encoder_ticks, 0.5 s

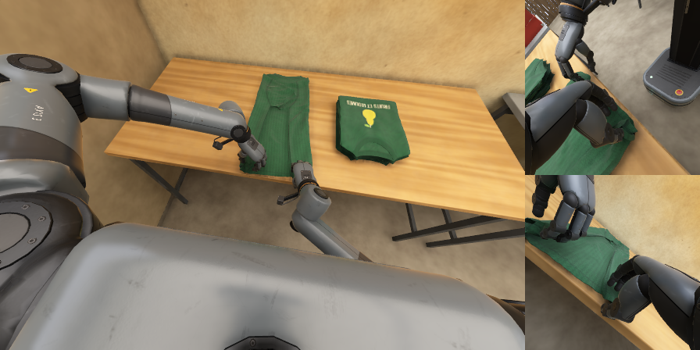R joints -6 32 -52 115 -35 -54 67, 447 -68 30, 30 5 -95, 95 11 31, 35, tips 17 21 123, 26 72 125, 6 73 125, -15 73 121. L joints 74 60 -98 112 95 -44 -44, 465 118 49, 6 25 -97, 22 94 25, 35, tips 16 -21 123, 26 -73 125, 6 -73 124, -15 -72 121. Torso joints 705. Base. Head 9 62. Camera 114 10 640, 46 7 -88, 16 -99 0
1976,2409,1455,3361,1654,1437,2805,35,17,21,123,26,72,125,6,73,125,-15,73,121,2889,2728,938,3320,3132,1549,1544,35,16,-21,123,26,-73,125,6,-73,124,-15,-72,121,705,0,0,2048,2150,2754

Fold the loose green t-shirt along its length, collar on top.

1976,2408,1455,3361,1654,1436,2805,35,17,20,124,26,72,125,6,73,125,-15,73,121,2881,2747,965,3331,3176,1552,1516,35,17,-21,123,26,-74,124,6,-73,124,-15,-73,121,705,0,0,2048,2150,2754
